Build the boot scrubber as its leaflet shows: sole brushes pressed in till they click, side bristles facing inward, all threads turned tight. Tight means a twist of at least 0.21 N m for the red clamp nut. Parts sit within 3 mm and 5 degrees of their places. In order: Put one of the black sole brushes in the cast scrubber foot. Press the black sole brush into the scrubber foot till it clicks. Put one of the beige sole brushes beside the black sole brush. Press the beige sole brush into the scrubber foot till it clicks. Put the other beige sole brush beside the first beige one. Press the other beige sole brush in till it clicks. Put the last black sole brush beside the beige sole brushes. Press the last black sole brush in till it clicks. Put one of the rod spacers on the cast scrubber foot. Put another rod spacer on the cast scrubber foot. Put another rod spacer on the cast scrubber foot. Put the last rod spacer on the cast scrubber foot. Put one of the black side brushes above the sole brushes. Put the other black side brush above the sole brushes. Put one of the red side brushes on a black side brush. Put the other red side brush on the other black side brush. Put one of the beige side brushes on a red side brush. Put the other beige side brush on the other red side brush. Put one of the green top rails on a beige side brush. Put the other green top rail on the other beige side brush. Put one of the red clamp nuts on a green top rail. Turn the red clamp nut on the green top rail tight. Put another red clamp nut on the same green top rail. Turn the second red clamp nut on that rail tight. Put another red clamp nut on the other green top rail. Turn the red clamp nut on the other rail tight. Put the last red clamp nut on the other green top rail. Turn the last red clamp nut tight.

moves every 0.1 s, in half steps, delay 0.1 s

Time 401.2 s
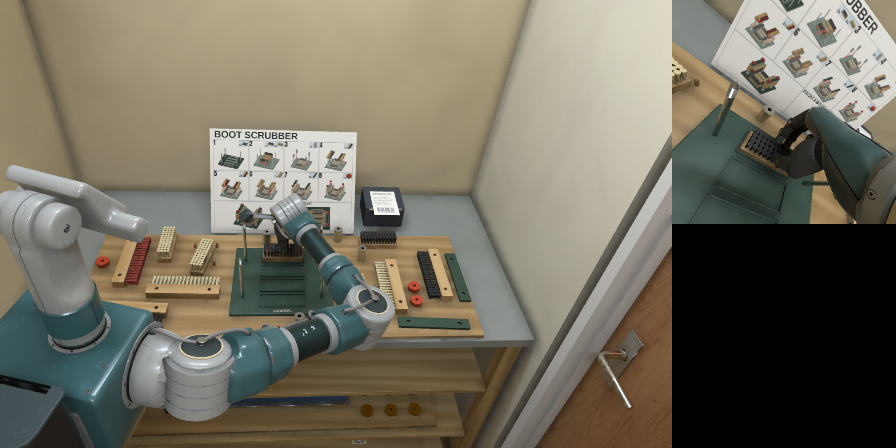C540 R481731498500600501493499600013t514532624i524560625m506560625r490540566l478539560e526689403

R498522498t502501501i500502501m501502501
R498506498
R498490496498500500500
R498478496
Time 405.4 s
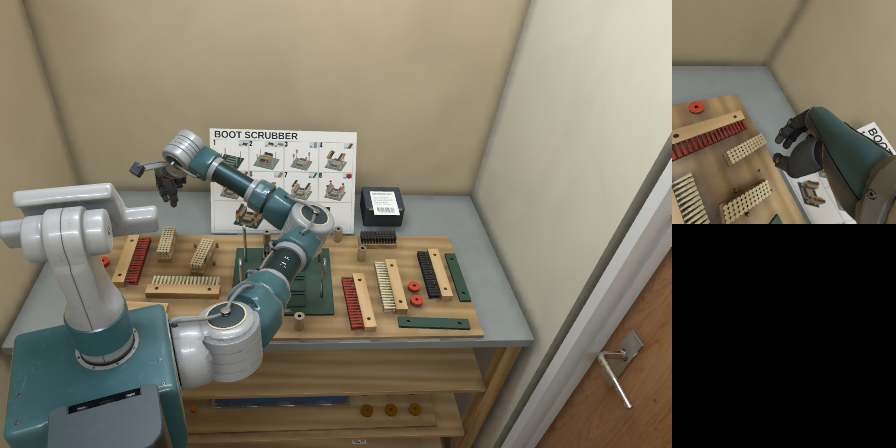C540 R410702501500600500441500581013t515533624i524561626m506561626r490540566l478539560e497676448

hold
R496498496500500502500
R491496489496502506500
R481494481491504513500e500502500
R470492472484506521500e504500498
R461488463478508528500e506496498
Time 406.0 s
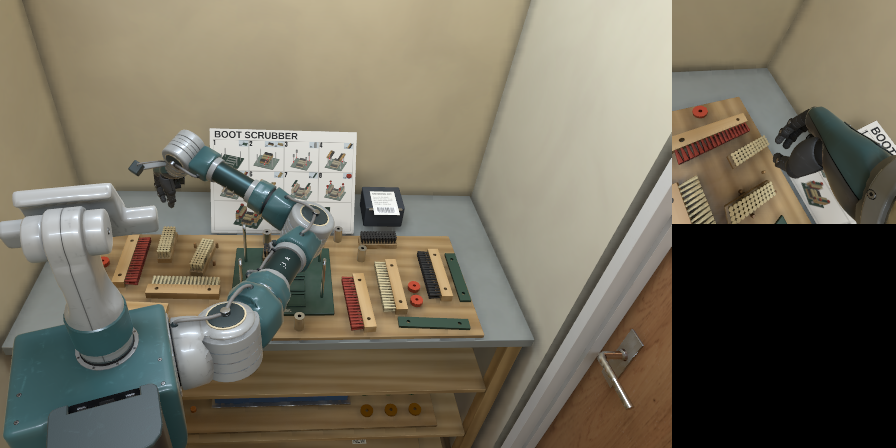C540 R408701499496600497442500582013t515533624i524561626m506561626r490540566l478539560e497676448

R453482455469510536500e506496498
R448474446463514541500e510496497
R442464438455518547500e508502497
R441454432444520550500e510498497
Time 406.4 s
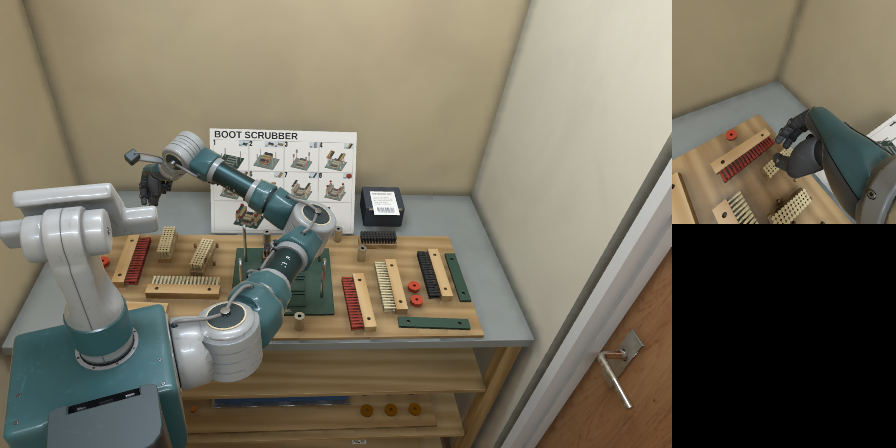C540 R398698491471593479448503585013t515533624i524561626m506561626r490540566l478539560e498675448

R443442430434522553500e510498497
R447430430426524555500e514496495
R451418432416524554500e512500495
R456408437404524553500e512500495
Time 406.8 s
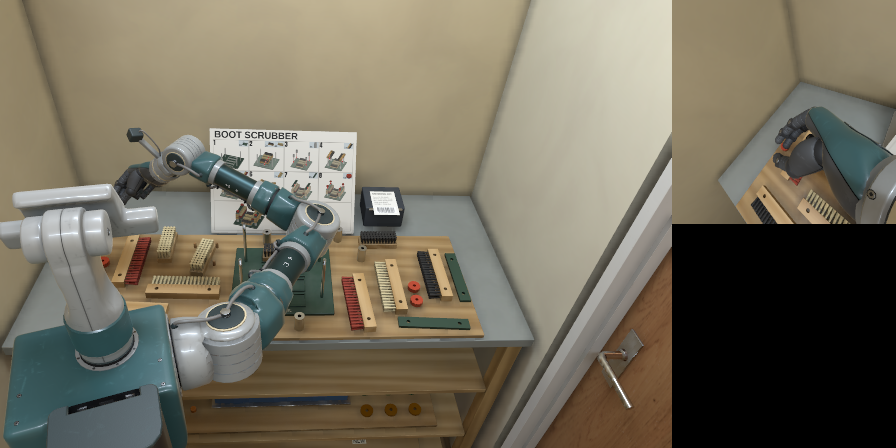C540 R385685476437560452457524587013t515533624i524561626m506561626r490540566l478539560e500674447

R466400447394526550500e512500495
R477396460386524546500e512500495
R488398475379522543500e512498495
R497404490373520541500e517500493
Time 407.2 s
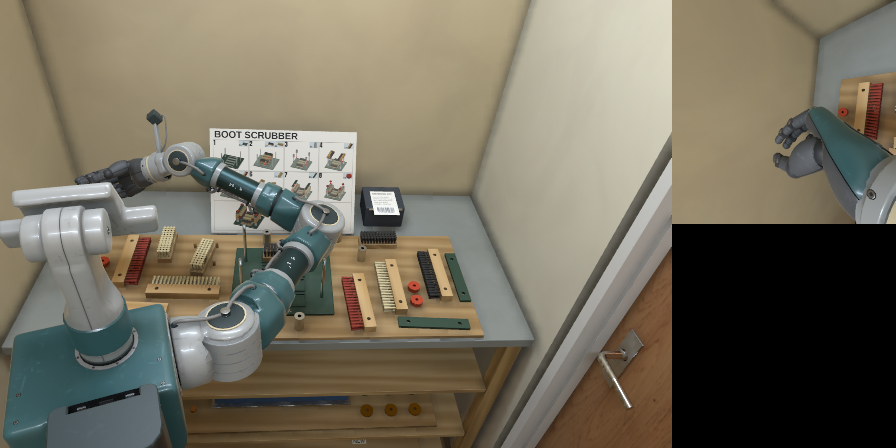C540 R377663465416494446455564562013t515533624i524561626m506561626r490540566l478539560e503674446

R504414506367518536500e517498493
R509428517365512532500e517498493
R514446527363510530500
R515464535364508528500
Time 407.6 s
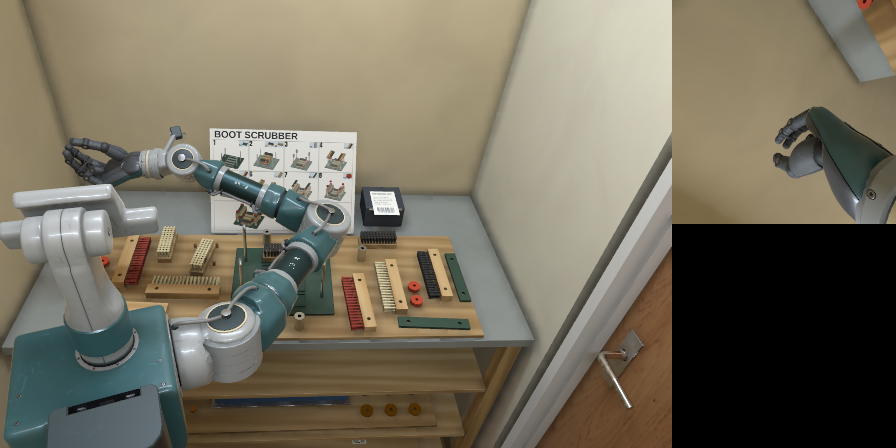C540 R378643468421439491439579499013t515533624i524561626m506561626r490540566l478539560e506672445

R517482537364504526500
R515500535368502525500
R516514531374502523500
R514526525380504521500
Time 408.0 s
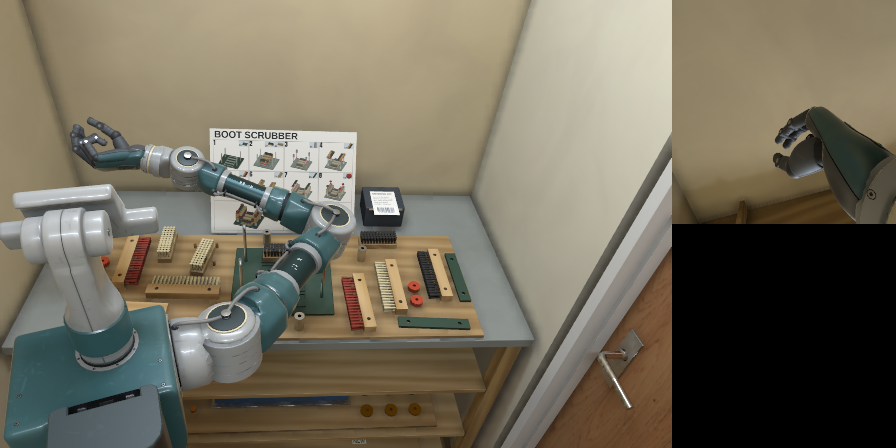C540 R382639478434447553426535443013t515533624i524561626m506561626r490540566l478539560e508672444

R513534517386502520500
R511540511393502516500
R510542505403504515500
R508540501413506514500
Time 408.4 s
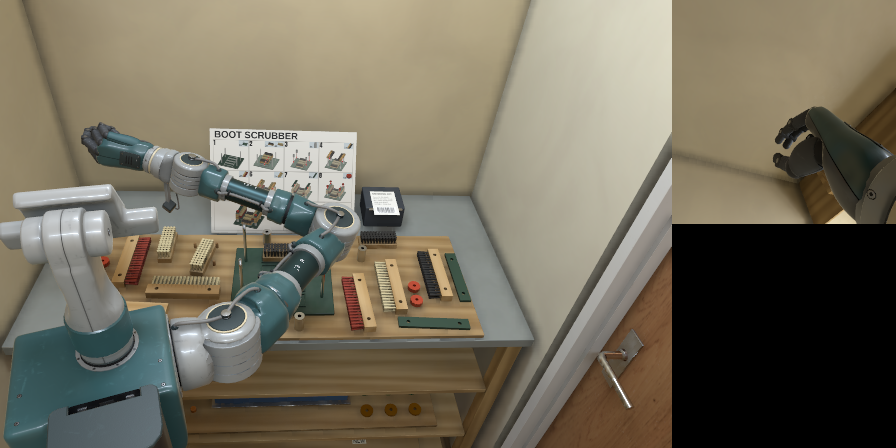C540 R385648484439495579424473440013t515533624i524561626m506561626r490540566l478539560e510671442

R506538494423504512500
R507532492435504509500e510496495
R505528490447504506500e506492496
R503522490460504505500e506494496
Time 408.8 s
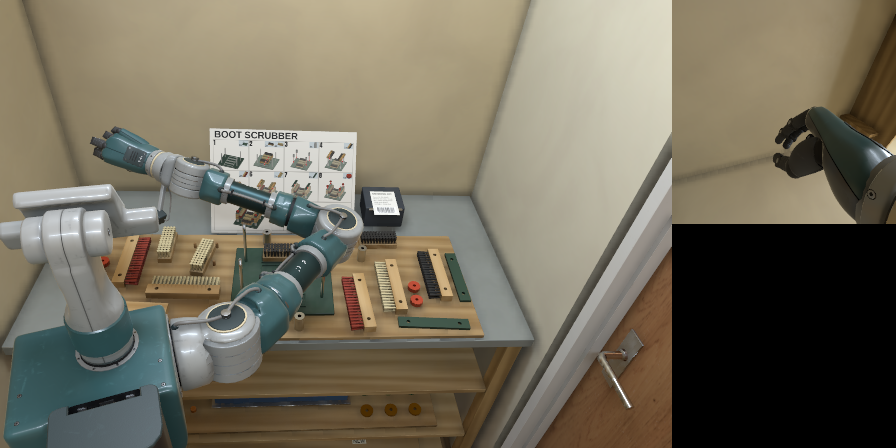C540 R387657484440533573427440468013t515533624i524561626m506561626r490540566l478539560e512672442

R503516492470504504500e506494496
R500510494482502503500e502500498
Re504498498
hold
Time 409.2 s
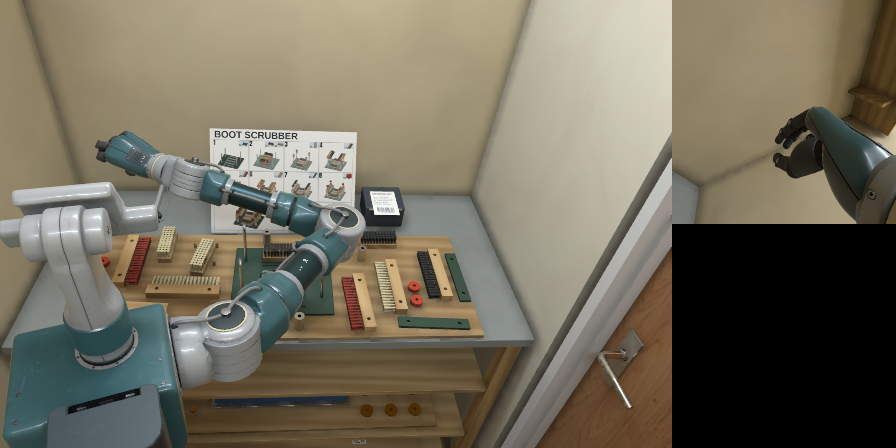C540 R388661483441547565429432485013t515533624i524561626m506561626r490540566l478539560e513671441

hold
hold
hold
R502510524496510494500t500495500i500505499m500505499
R506524555493518487500t500489500i500510499m500510499
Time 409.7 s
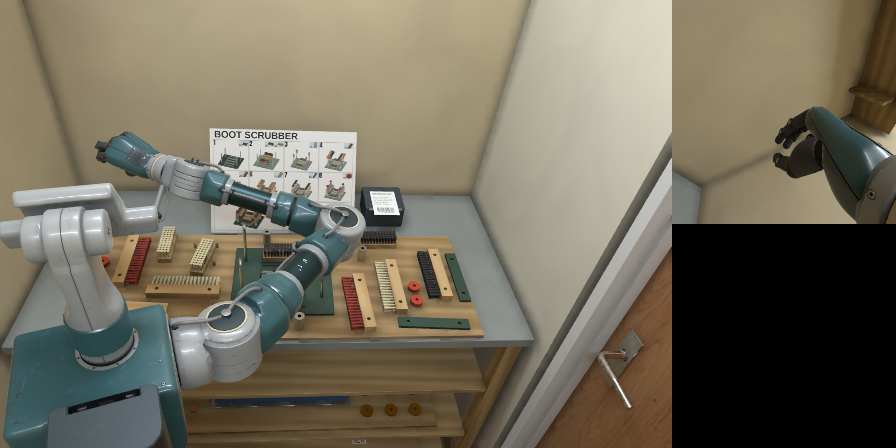C540 R388662483441548565429432485013t515533624i524561626m506561626r490540566l478539560e513671441

R510544583487524479500t500486501i500514500m500513500
R515560595484526475500t500490500
R521574596480526468500i500505500
R524586586475522464500
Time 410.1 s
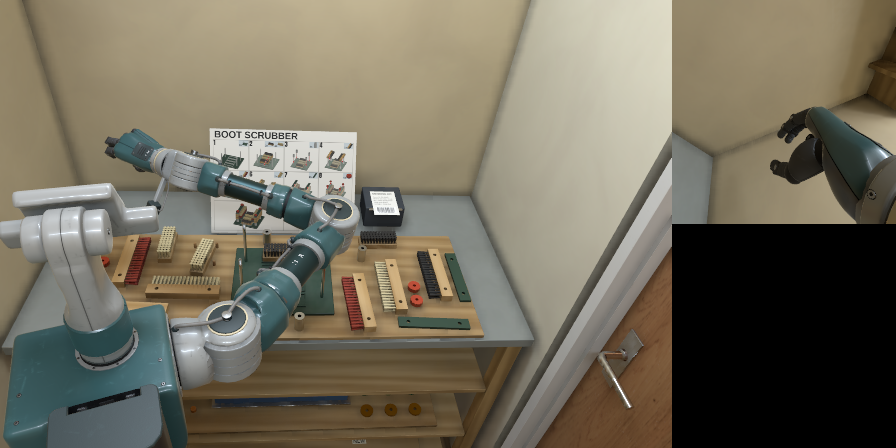C540 R391670498457559568420441501038t515520625i524574625m506573625r490540566l478539560e509667443

R527596570471516462500
R526606554465510459500
R528616534461500459500
R523618516455490461500
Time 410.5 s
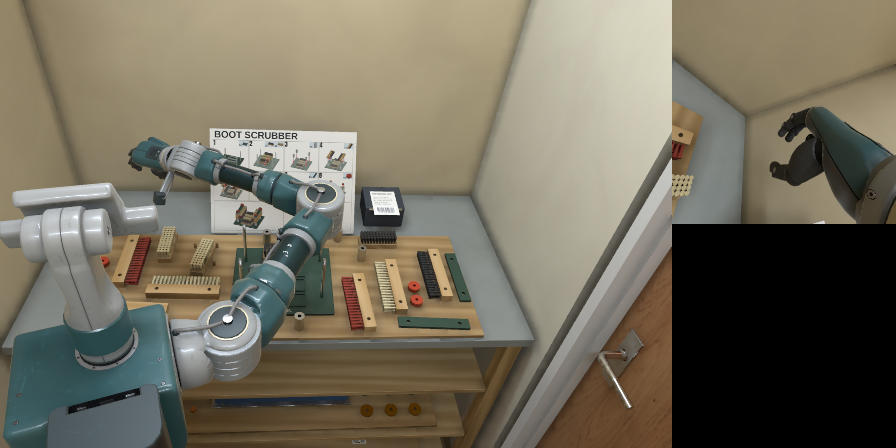C540 R397691513483580557409466521041t515519624i524575625m506575626r490540566l478539560e502660446

R519622489448478464500
R510614469444468472500
R503592454449464482500
R497566454458466493500
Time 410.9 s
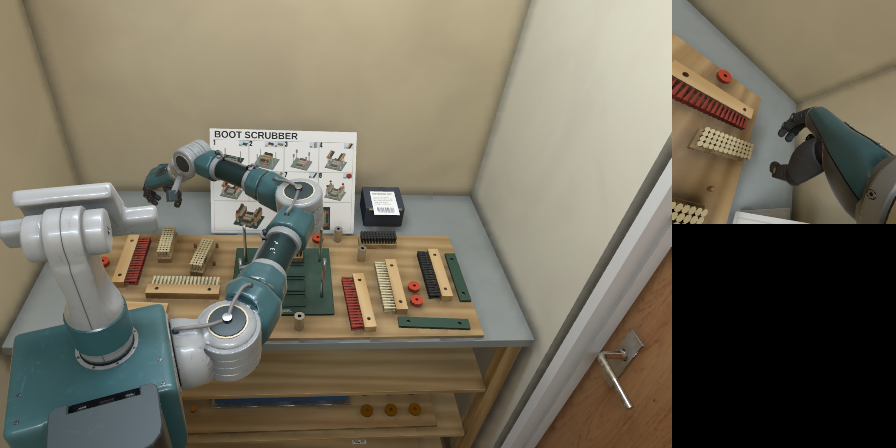C540 R402716512500597525401496515041t515519624i524575625m506575626r490540566l478539560e491664450

R495542460470472500500
R496528470480480503500
R497512482490488501500
hold
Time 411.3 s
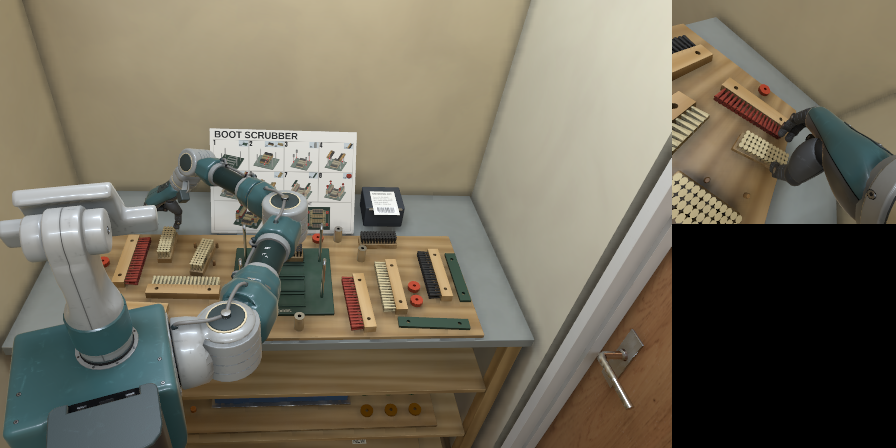C540 R402727504500600502400500495041t515519624i524575625m506575626r490540566l478539560e485673452

hold
hold
R498514498
R496530498
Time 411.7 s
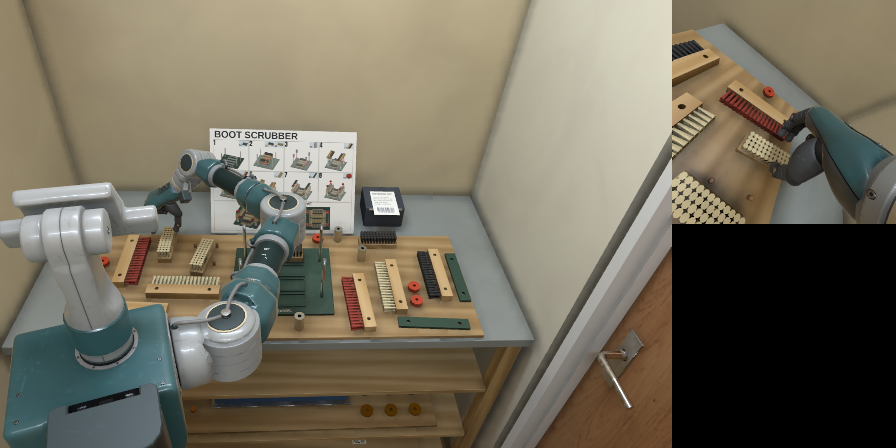C540 R402727503500600500400500493041t515519624i524575625m506575626r490540566l478539560e484673452

R496538498
R498532498
R500524496
R500516496
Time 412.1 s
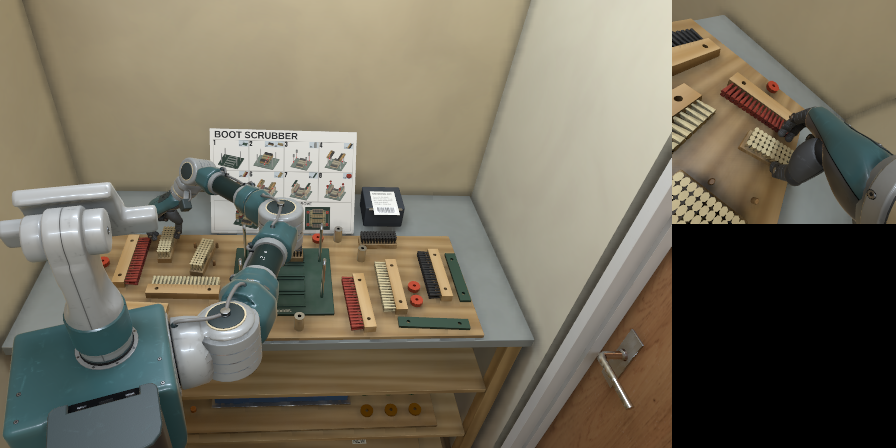C540 R401735503500600500400500493041t515519624i524575625m506575626r490540566l478539560e483677451

R498508498
hold
hold
Rt500503500i500498500m500497499
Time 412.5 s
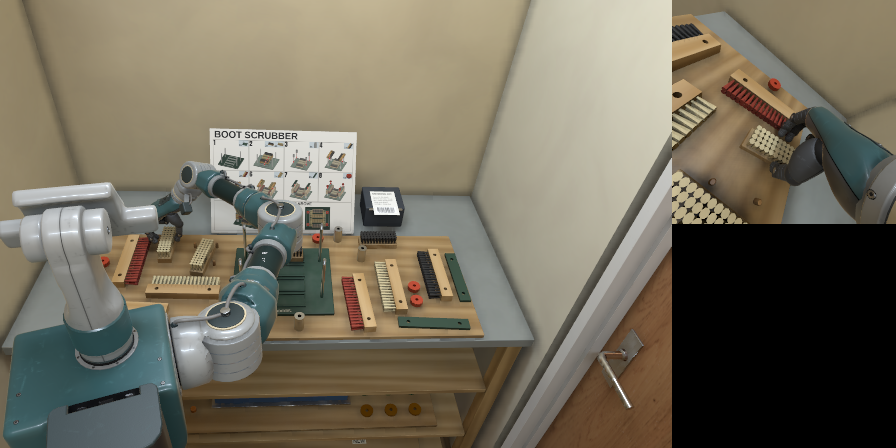C540 R401736503500600500400500493041t515519624i524575625m506575626r490540566l478539560e482678451

Rt500505500i500492500m500495499
Ri500490500m500495500
Rt500504500i500496500m500496500
Rt500500501i500501500m500496500
Ri500499500m501500500
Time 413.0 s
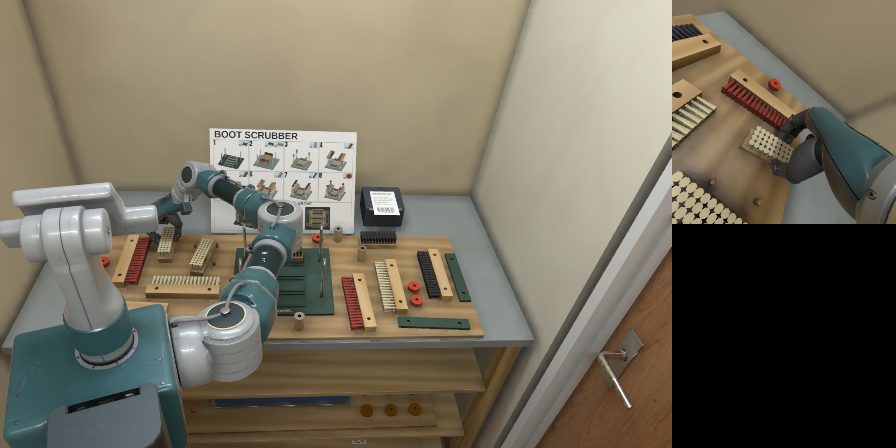C540 R401736503500600500400500493031t515523624i524568625m506570625r490540566l478539560e483678451

Rt502517496i499490498m500493498r500500499l501500499
Rt504534487i498481495m499485494r500500497l501500497
R500498498t505544478i497476491m499479490
R500490496t505541480i497477491r500500497l501500497
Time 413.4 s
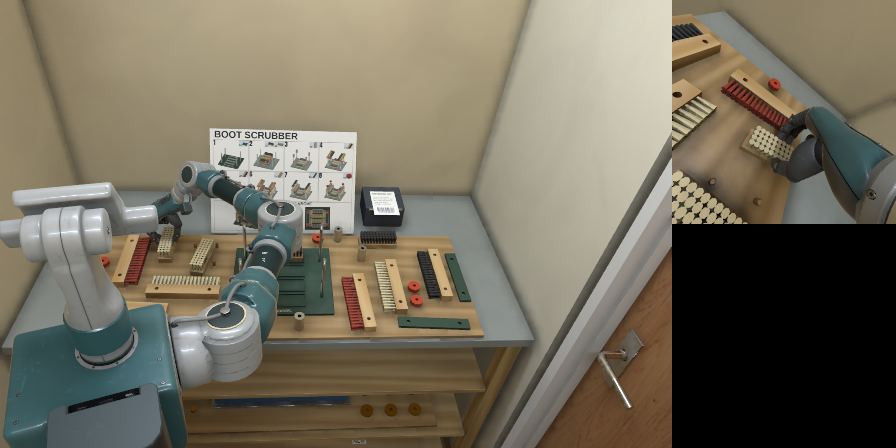C540 R401736503500600500400500493027t515526624i524567625m506568625r490540564l479539558e483678451

R500482496t505541481i496475491m499478490r500500497l501500497
R498472496t505539482i496476491
R498466498t504536485i497478492m499480492r500500497l500500498e496480504
R498462498t503531488i499481494m500485494r500501497l500500498
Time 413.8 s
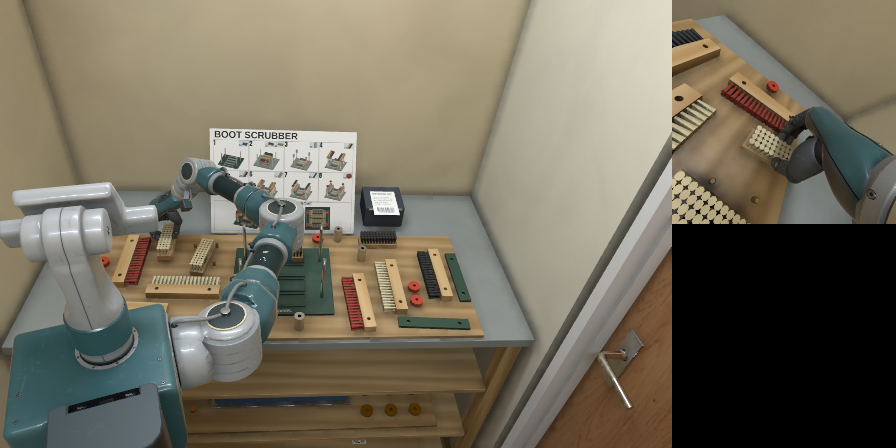C540 R401733503500600500400500493026t515526624i522567625m506567625r490540561l479539555e483677451

R498466496t502526491i499484495m500487495l500500498
R498480496t502522493i499486496m499489496r500501497l500501498
Rt501520495i499488497m499490497r500501498
Rt501518495l500501499
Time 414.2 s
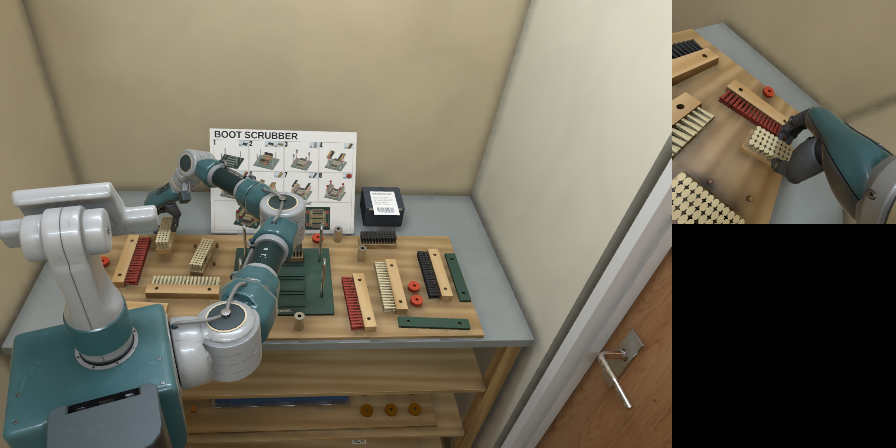C540 R401728503500600500400500493027t515525624i524567625m506567625r490541558l479540552e484673452

Rt501520495r500501499l500501499
Rt502524493i498488496m500490496r500501499l500501499
R508484495500506500500t503530491i498485496m500487495l500501499
R527460490500514500500t504532489i498484495m500486494r499501499
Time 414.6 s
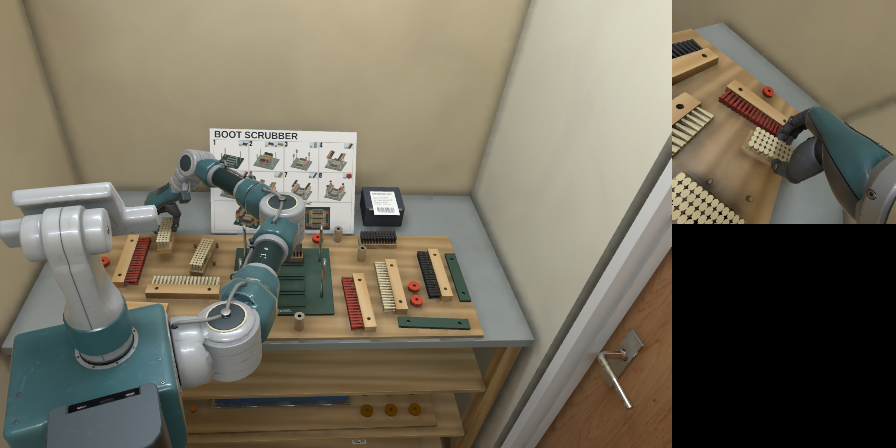C540 R401728503500600500400500493027t514524624i524566625m506567625r490542556l478541551e483673452

R553438486500530500500
R582426480500546500500t503531490
R602424475500558500500t503529490i497485495m498487495r500501500e624448453
R608424474500562500500t503527491i497486495m498488495e616448444
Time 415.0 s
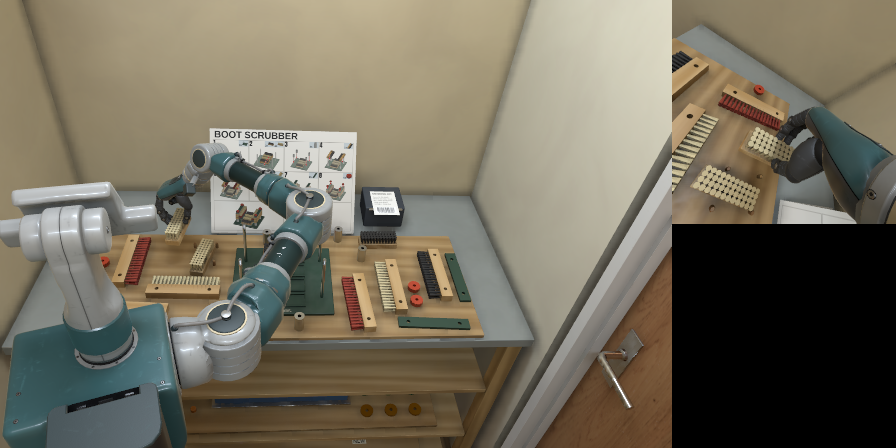C540 R414715501500600500402500517027t514524624i525566626m507567625r489542556l478542551e498667448

R608426472500562500500t503525492i498487496m499489496
R608430474498564500500t503523493i498488496m500490496
R610432474498564500500
R612436472498566500500
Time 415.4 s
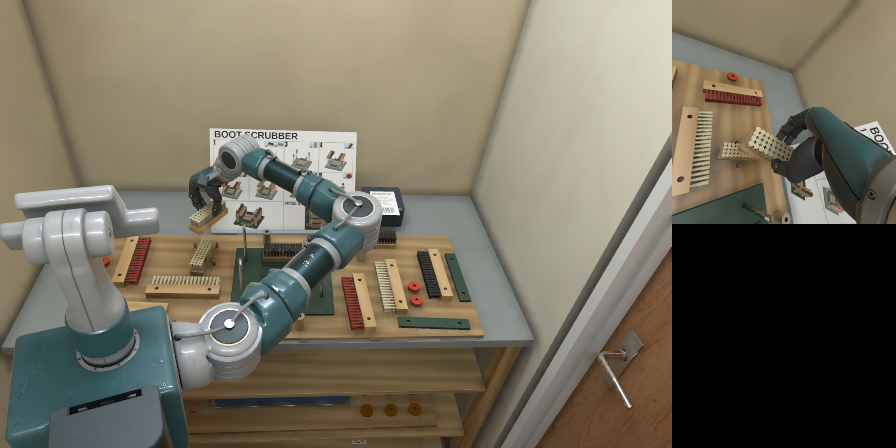C540 R436701495499600501419499558027t514524624i524566625m506567625r490543556l478542551e521659435

R616442472500566500500
R620448473500568500500t503526492i499486496m499489496
R622466471498570498500t503527491m499488495
R622492471498572498500t503528491i498485495
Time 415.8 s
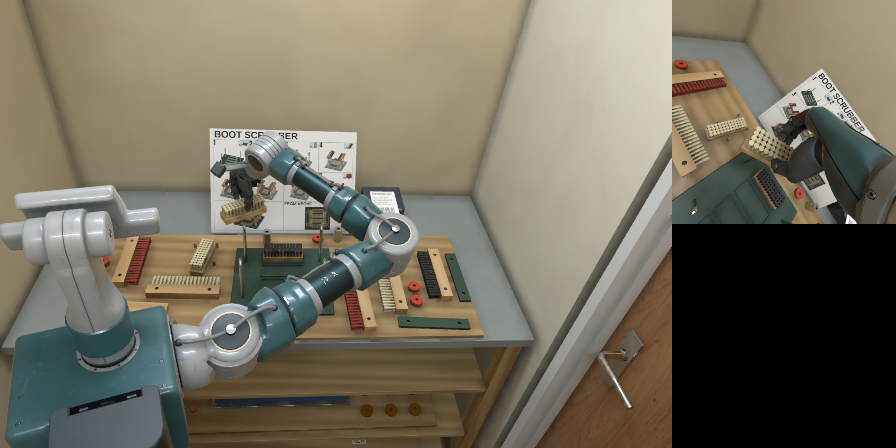C540 R460690490498600501454498589027t515524624i524566625m506567625r490543556l478542551e536659421

R606532476498562498500t503527491
R580578482498546498500
R549614488498528498500i498486496
R527628492500516498500
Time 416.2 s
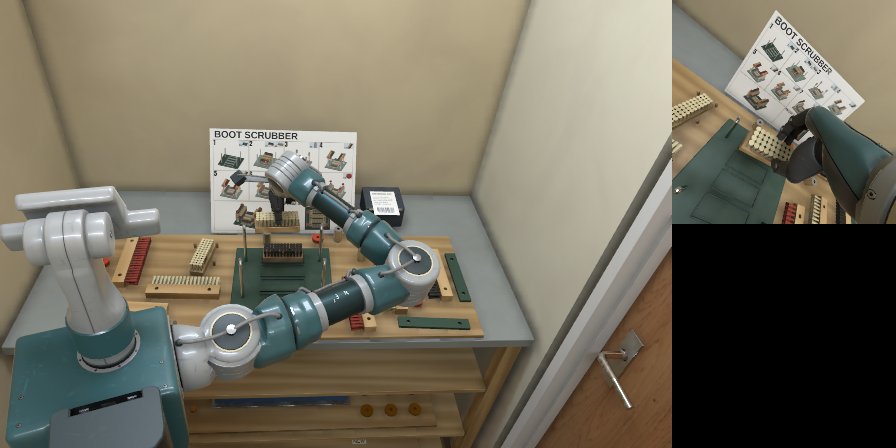C540 R480700486499600501491499600027t515524624i523566625m506567625r490543556l478542551e544664408

R510620495
R502604494500502500500t503528491i499485495
R500580496
R500558496
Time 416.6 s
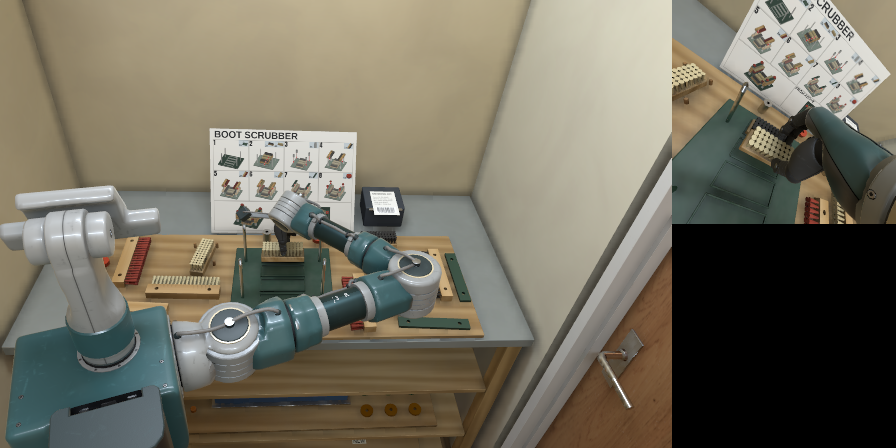C540 R482723485499600501496499600027t515524624i524566625m506567625r490543556l478542551e546668405

R498534498t503527491
R498516498
Rt503526492m500488496
hold
